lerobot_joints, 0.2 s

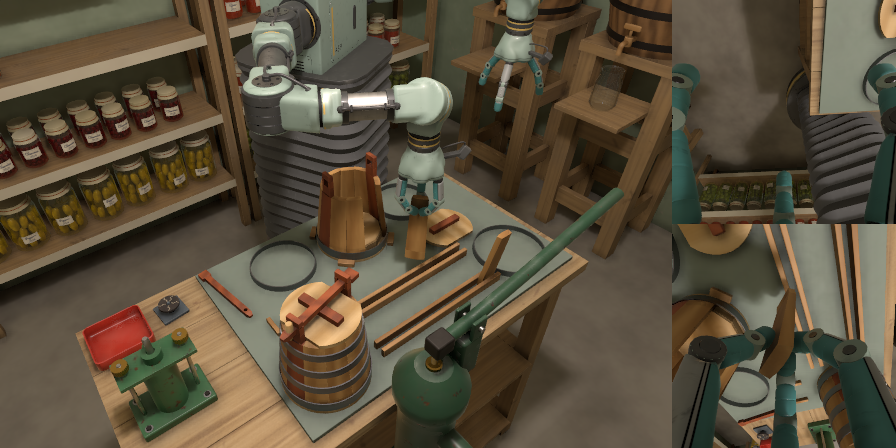R joints 93 64 -92 96 -125 109 -108, 486 -415 203, 1 -1 -100, 27 -96 1, 9, tips 0 -17 146, 8 7 144, -7 6 144. L joints 97 13 -86 79 -125 119 -64, 544 27 276, 0 0 -100, 0 -100 0, 142, tips 0 82 147, 71 -41 147, -71 -41 147. Torso joints 410. Base. Camera 742 -1198 856, -38 66 -65, 88 47 -4
{"right_j1.pos": 92.7, "right_j2.pos": 64.2, "right_j3.pos": -92.4, "right_j4.pos": 96.2, "right_j5.pos": -124.6, "right_j6.pos": 108.6, "right_j7.pos": -108.4, "right_grip.pos": 6, "right_thumb_x.pos": 0.0, "right_thumb_y.pos": -16.7, "right_thumb_z.pos": 146.3, "right_index_x.pos": 8.4, "right_index_y.pos": 6.5, "right_index_z.pos": 144.2, "right_middle_x.pos": -7.5, "right_middle_y.pos": 6.5, "right_middle_z.pos": 144.1, "left_j1.pos": 97.1, "left_j2.pos": 13.0, "left_j3.pos": -86.3, "left_j4.pos": 78.7, "left_j5.pos": -124.6, "left_j6.pos": 118.8, "left_j7.pos": -63.8, "left_grip.pos": 100, "left_thumb_x.pos": 0.0, "left_thumb_y.pos": 82.0, "left_thumb_z.pos": 146.6, "left_index_x.pos": 71.1, "left_index_y.pos": -41.0, "left_index_z.pos": 146.5, "left_middle_x.pos": -71.1, "left_middle_y.pos": -41.0, "left_middle_z.pos": 146.5, "t1.pos": 409.9, "forward.pos": 0.0, "left.pos": 0.0, "turn_left.pos": 0.0}

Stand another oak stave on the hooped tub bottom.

{"right_j1.pos": 94.7, "right_j2.pos": 67.1, "right_j3.pos": -95.0, "right_j4.pos": 101.2, "right_j5.pos": -123.7, "right_j6.pos": 107.3, "right_j7.pos": -127.1, "right_grip.pos": 0, "right_thumb_x.pos": 0.0, "right_thumb_y.pos": -1.8, "right_thumb_z.pos": 138.6, "right_index_x.pos": 8.2, "right_index_y.pos": -3.3, "right_index_z.pos": 141.2, "right_middle_x.pos": -8.2, "right_middle_y.pos": -3.7, "right_middle_z.pos": 141.4, "left_j1.pos": 97.1, "left_j2.pos": 13.0, "left_j3.pos": -86.3, "left_j4.pos": 78.7, "left_j5.pos": -124.6, "left_j6.pos": 118.8, "left_j7.pos": -63.8, "left_grip.pos": 100, "left_thumb_x.pos": 0.0, "left_thumb_y.pos": 82.0, "left_thumb_z.pos": 146.6, "left_index_x.pos": 71.1, "left_index_y.pos": -41.0, "left_index_z.pos": 146.5, "left_middle_x.pos": -71.1, "left_middle_y.pos": -41.0, "left_middle_z.pos": 146.5, "t1.pos": 409.9, "forward.pos": 0.0, "left.pos": 0.0, "turn_left.pos": 0.0}
